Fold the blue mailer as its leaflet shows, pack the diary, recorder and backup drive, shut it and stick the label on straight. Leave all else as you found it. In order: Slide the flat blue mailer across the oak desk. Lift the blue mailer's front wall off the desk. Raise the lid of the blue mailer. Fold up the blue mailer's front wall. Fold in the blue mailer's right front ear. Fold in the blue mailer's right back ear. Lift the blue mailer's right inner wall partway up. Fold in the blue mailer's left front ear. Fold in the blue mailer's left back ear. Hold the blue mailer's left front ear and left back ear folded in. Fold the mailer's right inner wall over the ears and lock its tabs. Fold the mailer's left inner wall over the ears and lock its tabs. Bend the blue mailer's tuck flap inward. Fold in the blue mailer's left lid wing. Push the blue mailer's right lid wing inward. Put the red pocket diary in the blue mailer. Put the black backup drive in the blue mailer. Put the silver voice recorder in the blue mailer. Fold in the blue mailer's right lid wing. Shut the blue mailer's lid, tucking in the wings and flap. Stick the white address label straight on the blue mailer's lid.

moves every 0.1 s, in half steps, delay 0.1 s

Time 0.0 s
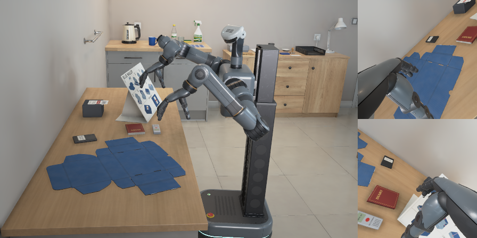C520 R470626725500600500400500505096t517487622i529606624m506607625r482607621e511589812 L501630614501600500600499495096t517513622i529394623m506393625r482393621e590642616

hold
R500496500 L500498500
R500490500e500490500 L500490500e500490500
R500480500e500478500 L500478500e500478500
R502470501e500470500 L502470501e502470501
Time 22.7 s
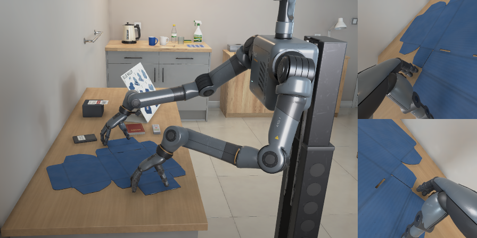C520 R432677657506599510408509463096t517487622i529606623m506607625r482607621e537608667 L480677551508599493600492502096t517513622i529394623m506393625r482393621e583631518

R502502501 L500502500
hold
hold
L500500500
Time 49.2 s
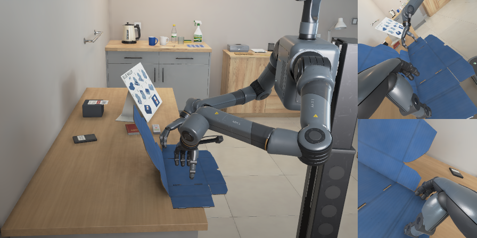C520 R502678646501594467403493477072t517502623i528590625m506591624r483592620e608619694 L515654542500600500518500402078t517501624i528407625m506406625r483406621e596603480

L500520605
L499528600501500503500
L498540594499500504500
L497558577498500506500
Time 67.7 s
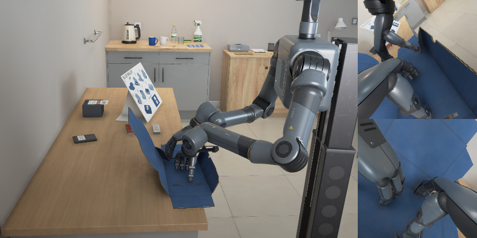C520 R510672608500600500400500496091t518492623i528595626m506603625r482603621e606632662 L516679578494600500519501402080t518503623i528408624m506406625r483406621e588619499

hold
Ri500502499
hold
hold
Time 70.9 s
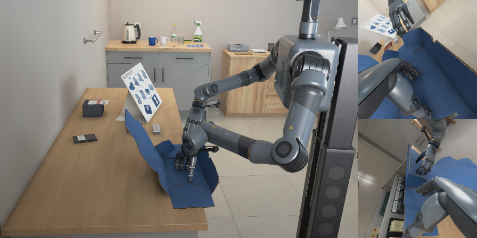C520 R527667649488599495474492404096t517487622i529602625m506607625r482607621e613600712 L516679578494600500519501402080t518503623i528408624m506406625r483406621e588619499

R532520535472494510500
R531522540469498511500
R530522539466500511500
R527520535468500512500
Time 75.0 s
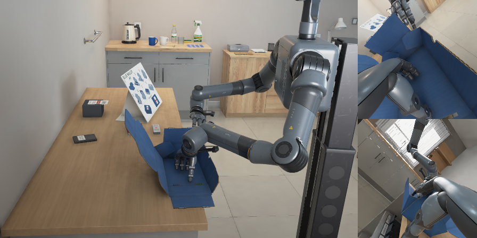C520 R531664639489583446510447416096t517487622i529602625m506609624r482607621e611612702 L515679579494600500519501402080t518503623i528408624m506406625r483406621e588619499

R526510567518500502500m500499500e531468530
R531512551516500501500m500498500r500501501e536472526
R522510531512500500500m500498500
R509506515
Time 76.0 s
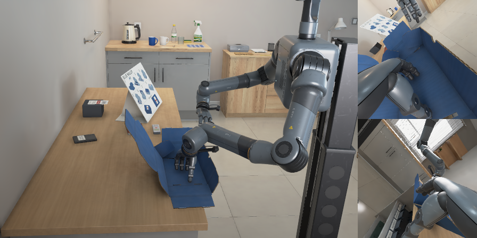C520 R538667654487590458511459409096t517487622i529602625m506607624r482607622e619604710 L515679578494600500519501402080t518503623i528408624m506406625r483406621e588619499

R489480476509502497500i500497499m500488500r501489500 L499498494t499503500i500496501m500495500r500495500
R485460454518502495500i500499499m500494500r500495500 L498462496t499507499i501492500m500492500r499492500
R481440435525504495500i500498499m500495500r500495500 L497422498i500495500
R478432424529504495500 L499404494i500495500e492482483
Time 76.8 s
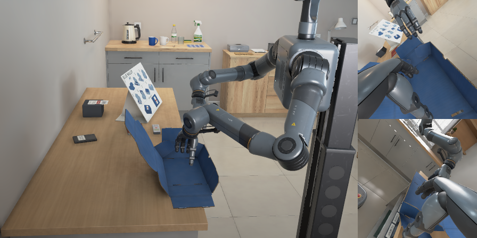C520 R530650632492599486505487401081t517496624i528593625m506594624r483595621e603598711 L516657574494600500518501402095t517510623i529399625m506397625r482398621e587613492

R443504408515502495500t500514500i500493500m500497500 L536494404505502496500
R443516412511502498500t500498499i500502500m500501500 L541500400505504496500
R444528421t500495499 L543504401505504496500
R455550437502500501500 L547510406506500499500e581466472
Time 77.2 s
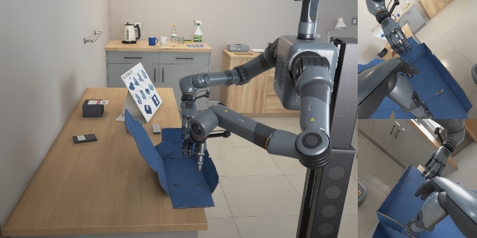C520 R518650613495600499503499400066t517507625i527588625m506591624r483595621e582603697 L524654555497600504516504401095t517509623i528400625m506397625r482398621e601605481

R471572457 L551520414506496502500
R486588474 L562532423505490503500
R496598488 L574544431505486508500
R501588498 L576552442505488510500
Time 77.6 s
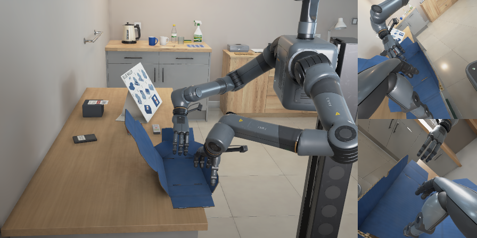C520 R510664603495600501503501400077t517500624i528593625m506593624r483595621e575607684 L535658537495599509519510402095t517509623i528400625m506397625r482398621e620598476

R503572502 L577556452504492512500
R502554504 L576560468502500516500
R501536503 L573560491501508517500
R501528503 L559556519501510517500
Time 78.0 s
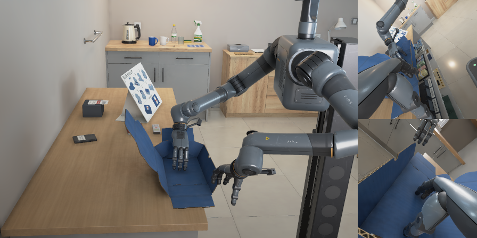C520 R510679602495600499503500400078t518499624i528593625m506594624r483594621e577611680 L551669527484598512523516404095t517509623i528400625m506397625r482398621e642595481

R501530506i500501500 L538550541499510516500
Rt499502500 L516536549497506512500
R499530504t499503500i500502500 L500520543497502508500
L497510527
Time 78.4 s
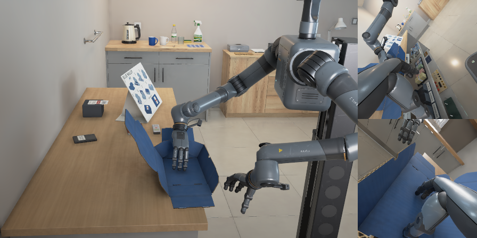C520 R511679602494600499503499400079t517498623i528593625m506594624r483594621e577612679 L561679534473595513515518403095t517509623i528400625m506397625r482398621e650596487

hold
Rt498504501i500503500
hold
Rt498505501
hold
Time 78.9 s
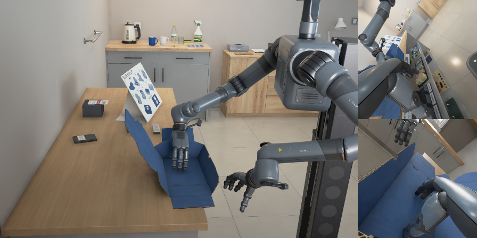C520 R511679602494600499503499400079t517498623i528592625m506594624r483594621e576612679 L561680537471595513515517403095t517509623i528400625m506397625r482398621e650598488

Ri500504499
Rt498506500
hold
Ri500504500
hold
Rt497507501
R501530503 L489502498
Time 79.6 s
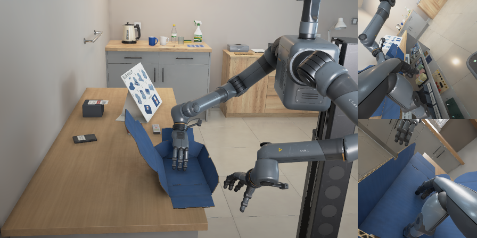C520 R510679602494600499503500400078t517498623i528594625m506594624r483594621e576612679 L561680537472595513515517403095t517509623i528400625m506397625r482398621e650597488

L478502497
Rt497507501 L462502496500498500500
R499530504 L443500499
L437496502499494497500
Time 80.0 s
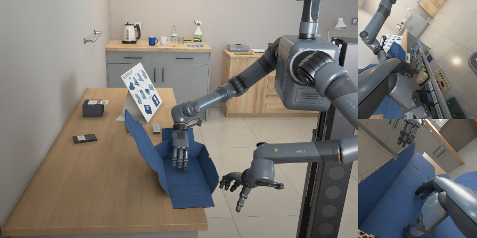C520 R511679602494600500503500400078t517499623i528594625m506594624r483594621e576612679 L557680537471595513515517403095t517509623i528400625m506397625r482398621e648599487

L445492504498486492500
Ri500504500 L457488508496478488500
Rt497507501 L468486512494472487500r500499500
L476486515495468485500
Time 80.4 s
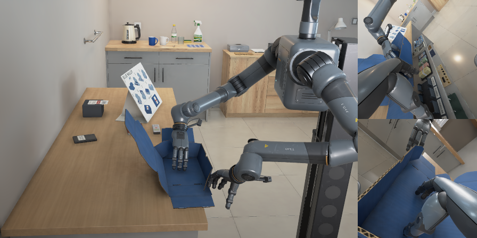C520 R510679602494600500503500400078t517499624i528594625m506594624r483594621e576611679 L546678538476597507528514405095t517509623i528400625m506397625r482398621e641604487

Ri500503499 L478486515497468483500
Rt498504500i500504499 L475486512499468483500
Rt499505500i501500500m500499500 L472486510503466485500
Rt500509501i500497501m500498501 L470486509504466486500
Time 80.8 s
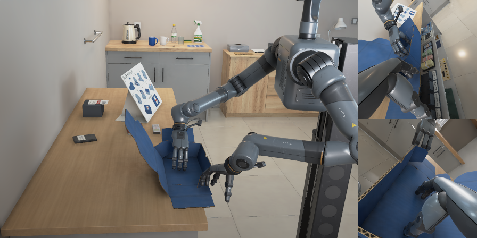C520 R510679602494600500503500400078t517500624i528594625m506593624r483594621e576611679 L542675541487599501551507414095t517509623i528400625m506397625r482397621e641610492

Rt500509501i500497501 L469486511504466486500
Rt500507501i500498500m500499500 L470488524505468489500
Rt499506501 L476492544504470491500m500499500e495542559
L483496558502476494500e501540565
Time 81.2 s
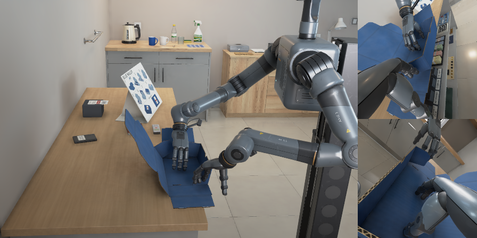C520 R510679602494600500503500400077t518499624i528593625m506592625r483594621e576611679 L537671545496600502571505430094t517509623i528400625m506398625r482397621e639617500

Rt499506500i500499500m500501500 L492500564501484498500e503530557
Rt499505500i500500501 L496504550500490500500i500496499
Rt499504500i500501500 L490502515i500495499
Rm500501500 L479500477
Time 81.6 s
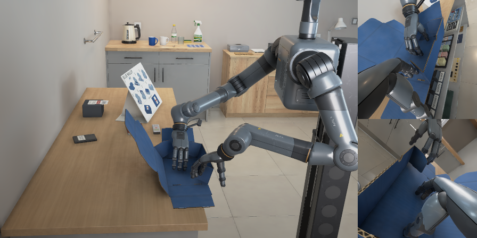C520 R510679602494600499503500400078t518498623i528593625m506592625r483594621e576612679 L536671556497600502579504439095t517509623i529399625m506397625r482397621e640624512

Rt499503501m500501500 L466500442501500498500i500497499
L463500428499494497500i500497499
Rt499503500 L468500429499486494500i500498499
L474502438498480492500i500499500
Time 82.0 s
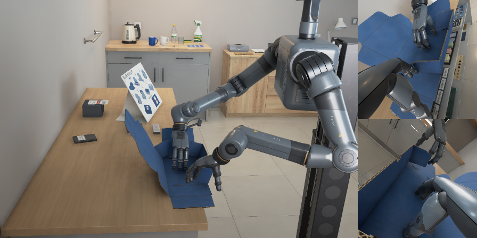C520 R510679602494600500503500400078t518498624i528593625m506593625r483594621e576612679 L530670544498600502581503441096t517509623i529397625m506397625r482397621e636623507

Rt499503500m500501500 L478504445498472489500i500500501
L479504455497466486500
R501530506 L476504460497466486500
L468504469497466486500
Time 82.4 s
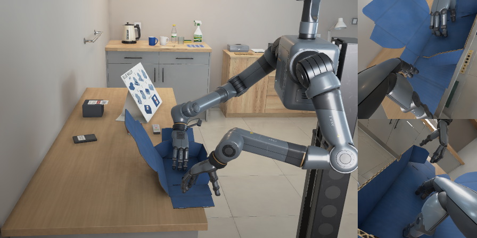C520 R510679602494600499503500400079t518498623i528593624m506593625r483594621e576612679 L527670533506600501592494460095t517509623i529399625m506397625r482397621e633625508

L454502479497468483500
L440500489498468482500
R501530506501500498500 L430498494498468482500
L423498500499470483500
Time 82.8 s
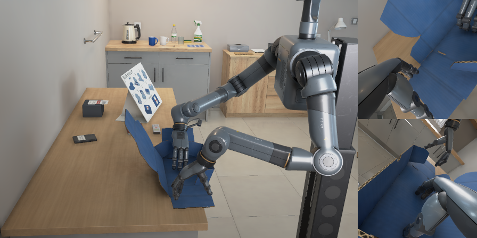C520 R510679602494600499503500400079t517498623i528593624m506593625r483594621e576612679 L519670529517599502597484481095t517509623i529399625m506397625r482397621e621629511

L423498505501474484500
L436500506502482487500
L465502503
L488502500500498500500
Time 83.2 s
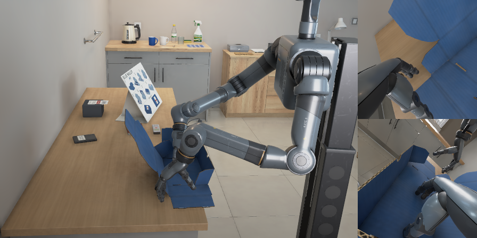C520 R510679602494600499503500400079t517498623i528593625m506593625r483594621e576612679 L505669529528596507596472499095t517509623i529399625m506397625r482397621e602631515

hold
L497504501
hold
hold
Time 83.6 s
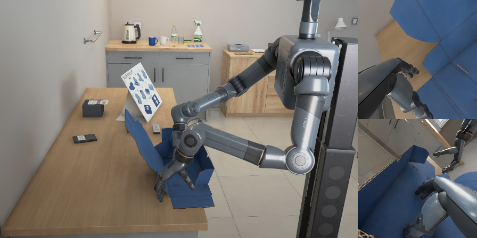C520 R510679602494600499503500400079t517498623i528593625m506594625r483594621e576612679 L504669529528596507596472500095t517509623i529399625m506397625r482397621e601631516

L494506501
hold
hold
hold
L478504515507500497500
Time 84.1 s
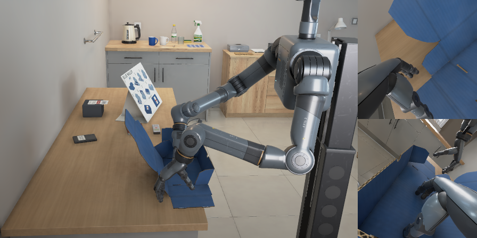C520 R510679602494600499503500400079t517498623i528593625m506594625r483594621e576612679 L504670530528596507596472500095t517509623i529399625m506397625r482397621e601631516

L466506530512500496500
L482508538513504499500
L513506539512508500500
L540502531508514503500
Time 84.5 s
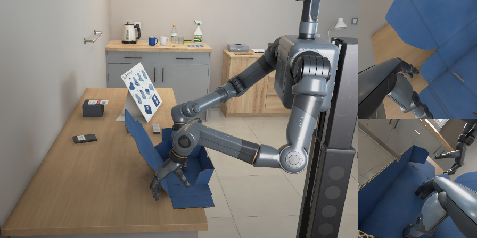C520 R510679602494600499503500400079t517498623i528593625m506594625r483594621e576612679 L500670535529595513596471497095t517509623i529399625m506397625r482397621e597631518

L553502521503518507500
L551502514501524510500i500498499
L540500512500530514500
L530498517498530518500i500497499
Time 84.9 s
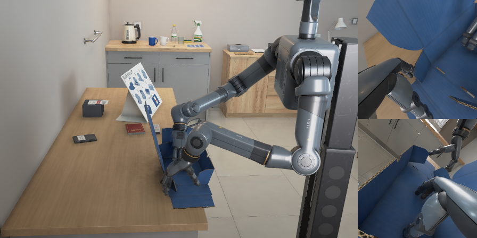C520 R510679602494600499503500400079t517498623i528593625m506594625r483594621e576612679 L511670540525596512596477484095t517509623i529399625m506397625r482397621e608632517

L522498521497526519500
L515500531495518523500e545500508
L513504542492508523500i500497499
L509506549491492518500i500497499
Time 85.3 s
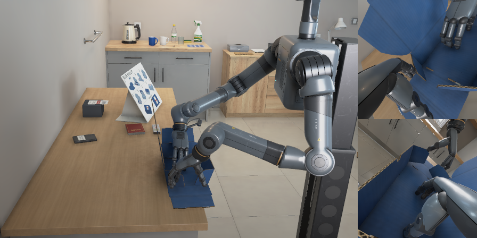C520 R510679602494600499503500400079t517498623i528593625m506594625r483594621e576612679 L516669545512599506594491466095t517509623i529398625m506397625r482397621e619631516

L504506553492480512500
L498508554495470508500e517510551
L492510552497466505500e501508542
L488512554499464502500e489508536
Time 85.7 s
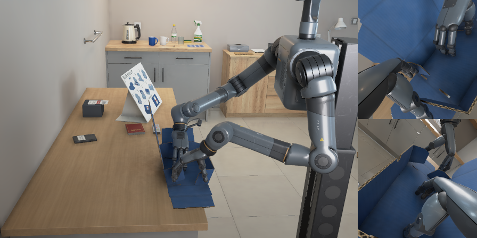C520 R510679602494600499503500400079t517498623i528593625m506594625r483594621e576612679 L518669556500600501598500479096t517509623i529397625m506397625r482397621e625633525

L487512553501464498500e479508532
L486512551501464498500e474506529
L487512546500466500500e472506525
L490510537500474500500t503500500i500499499e475504517
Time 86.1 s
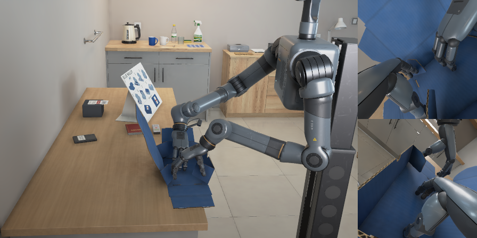C520 R510679602494600499503500400079t517498623i528593625m506594625r483594621e576612679 L516671567499600500600501505096t515509623i529397624m506397625r482397621e622634532

L492508523499484497500e480502508
L493508510499492497500e488502504
hold
L496504499500500500500
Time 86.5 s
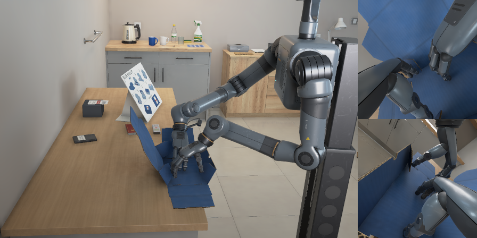C520 R510679602494600499503500400079t517498623i528593625m506594625r483594621e576612679 L515672572500600500598500519094t517509623i528400625m506397625r482397621e618635535

Li501495498
Li501494497
Li501493497
Li501493497
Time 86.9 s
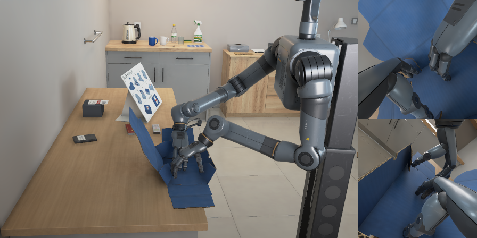C520 R510679602494600499503500400079t517498623i528593625m506594625r483594621e576612679 L515672572499600500598501519094t517509623i528400625m506397625r482397621e618635535

Li501493497
Lt500501499i501493496
Li501492496
Li501493496
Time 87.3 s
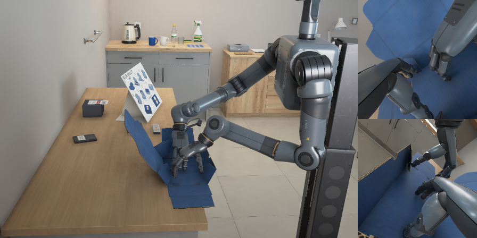C520 R510679602494600499503500400079t517498623i528593625m506594625r483594621e576612679 L515672572499600500598501519095t518509623i529397624m506397625r482397621e618635535

Lt500500499i501493497
Lt500498501
Lt500496501
Lt500495502
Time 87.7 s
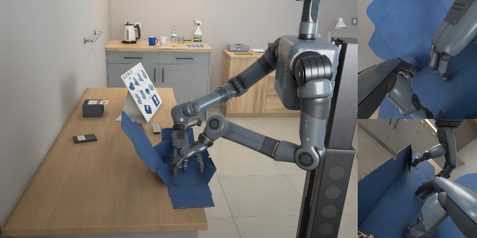C520 R510679602494600499503500400079t517498623i528593625m506594625r483594621e576612679 L515672572499600500598501519096t517508622i529394623m506397625r482397621e618635535

Lt500496501i500496498
hold
L496502499
Lt500501499i500497498
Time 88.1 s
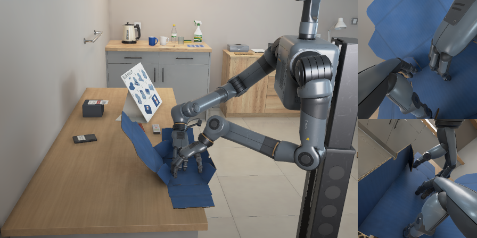C520 R510679602494600499503500400079t517498623i528593625m506594625r483594621e576612679 L515672572499600500598501519091t517503624i529394623m506397625r482397621e618635535

Li500497498
Li500497498
Li500496498
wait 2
Lt501501500
hold
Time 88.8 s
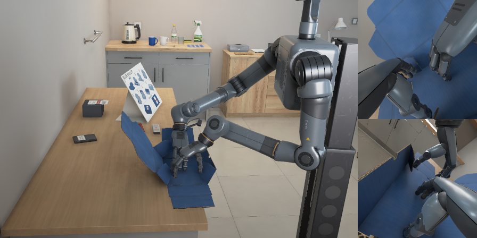C520 R510679602494600499503500400079t517498623i528593625m506594625r483594621e576612679 L515672572499600500598501519091t517503623i529395624m506397625r482397621e618635535

hold
hold
hold
Li500496497
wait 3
Li500496497
Li500496497
Li500496497
Li500496497
Li500496497
Li500496497
Li501496497
Li501496497
Li501495497
Li501495497
Li501496497
Lt500501500i500496497
hold
hold
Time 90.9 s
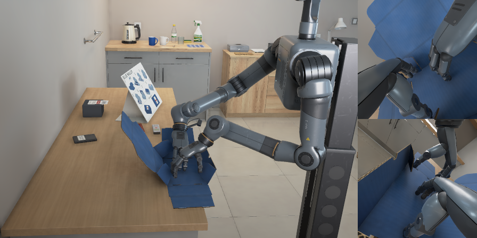C520 R510679602494600499503500400079t517498623i528593625m506594625r483594621e576612679 L515672572499600500598501519091t518503623i529394624m506397625r482397621e618635535

L495502490i500496497m500501500r500501500e499498487
L498500475500498500500t500504499i501492496m500496500r500496500e500496471
L499500454500496500500i501491496e503494454
L502500439501494498500t500504499i501492496e512494456
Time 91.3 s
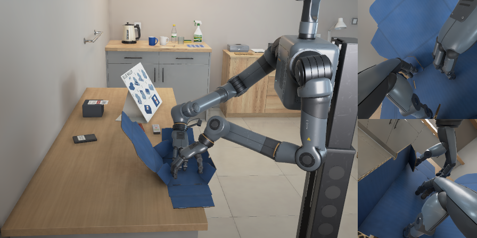C520 R510679602494600499503500400079t517498623i528593625m506594625r483594621e576612679 L516671569499600500598501520095t518505623i529393623m506395625r482395621e618634532

L501498429504496498500t500502500i501494497
L501496429506500499500t500505500i500501501
L498494441514504500500t499505500i500503502
L496490455522510500500i500504502
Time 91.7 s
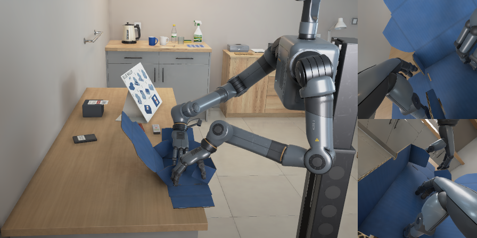C520 R510679602494600499503500400079t517498623i528593625m506594625r483594621e576612679 L517670554500600504598500522096t517510623i529390622m506393625r482393621e622633523

L491486466528514501500
L489486473531516501500t500501500
L488486478533516500500
L490486479533516500500
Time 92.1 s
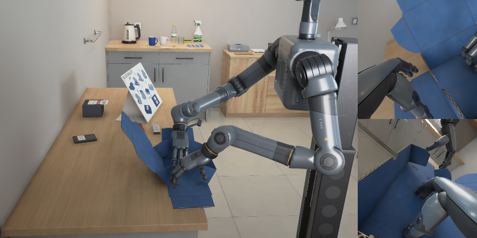C520 R510679602494600499503500400079t517498623i528593625m506594625r483594621e576612679 L516668548500598522599497512096t517512622i529394623m506393625r482393621e625629514

L490486479533516500500
L490486479533516500500
L489488481533514500500
L490488486535512501500
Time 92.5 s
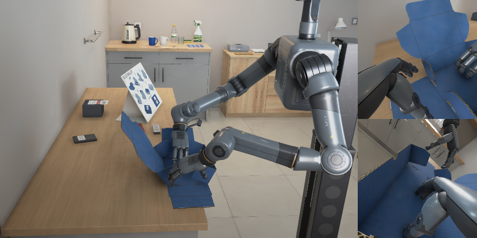C520 R510679602494600499503500400079t517498623i528593625m506594625r483594621e576612679 L515663544504588548600496497096t517513622i529394623m506393625r482393621e625625504

L492488495536506504500
L494488501536500507500
L497488508535494509500
L498490511534492510500
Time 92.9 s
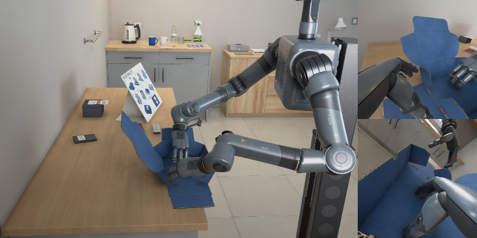C520 R510679602494600499503500400079t517498623i528593624m506594625r483594621e576612679 L514659544503573569600502494096t517513622i529394623m506393625r482393621e625623501

L498490513534492510500
L498492513535490509500
L498492511535490509500
L498492511534492510500
